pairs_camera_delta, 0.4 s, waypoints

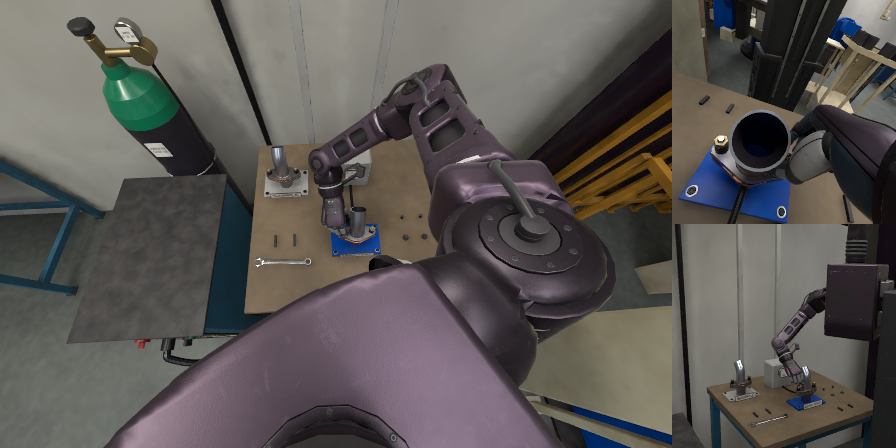R 32 11 690, 34 43 83, -16 90 -40, 6, tips 12 25 104, 13 52 105, 5 37 63, -8 34 56, -18 33 50. Base. Head -32 66. Camera 735, 0 -41 -91

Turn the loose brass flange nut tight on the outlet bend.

position x=-29 y=+8 z=-4 rotation rx=+0.0 ry=+0.3 rz=+0.0 grip=-2 thumb thumb_x=+0 thumb_y=+1 thumb_z=+0 index index_x=-1 index_y=+0 index_z=+0 middle middle_x=+0 middle_y=+0 middle_z=+0 ring ring_x=+0 ring_y=+0 ring_z=-1 little little_x=+1 little_y=+0 little_z=+0 | base forward=+0 left=+0 turn_left=+0.0 | head pan=+0.1 tilt=+0.0
